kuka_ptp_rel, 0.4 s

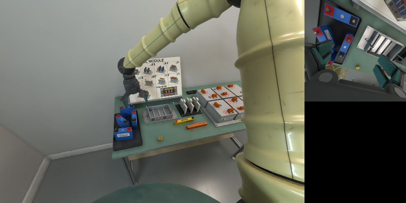R joints 138 9 39 105 -41 -59 44, 663 2 172, -8 -11 -99, 20 -98 9, 112. Torso joints 620. Base. Camera 134 -14 628, 75 -12 -65, -16 -99 0

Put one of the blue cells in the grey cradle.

PTP_REL {A1 -2.36, A2 1.74, A3 6.26, A4 -1.53, A5 -4.52, A6 0.00, A7 7.30}
